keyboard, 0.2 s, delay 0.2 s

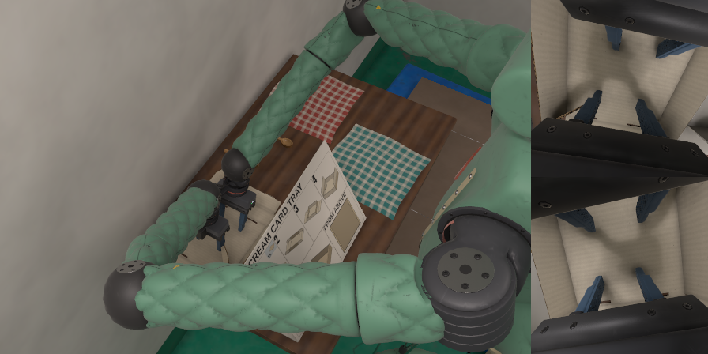R -105 1517 956, -13 97 -23, -87 0 49, 56. L -161 1503 886, 0 100 0, 85 0 -53, 60. Base. Camera 1534, 0 81 59, 100 1 0

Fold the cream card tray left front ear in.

R> z40 L> a1 z10
